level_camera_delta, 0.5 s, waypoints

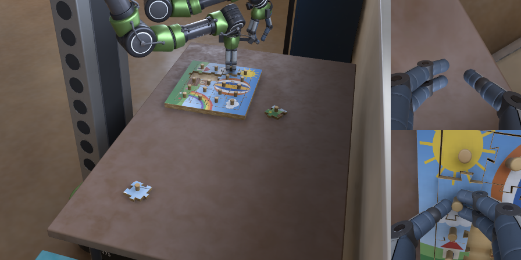R 134 808 1564, 3 100 4, -7 5 -100, 6, tips 0 -13 145, 12 10 146, -12 9 147. L 258 771 1734, 0 100 0, 85 0 53, 18, tips 0 19 146, 12 -17 147, -12 -17 147. Base. Camera 852, 0 58 82, 100 0 0

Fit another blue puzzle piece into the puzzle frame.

R500491500500500500498t500501500i500499501m500499500 L500500500500500500501t500500500i500500500m500500500 B500500500
